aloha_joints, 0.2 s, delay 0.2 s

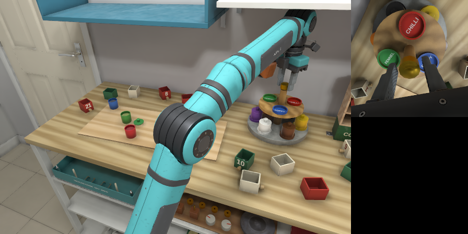R joints 42 27 53 0 100 -161, 693 -565 199, 0 0 -100, -87 -49 0, 41. Camera -154 -244 641, 82 10 -57, 8 -100 -6
[0.730, 0.471, 0.925, 0.002, 1.739, -2.813, 0.37]

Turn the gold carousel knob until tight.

[0.729, 0.474, 0.920, 0.002, 1.743, -2.878, 0.01]
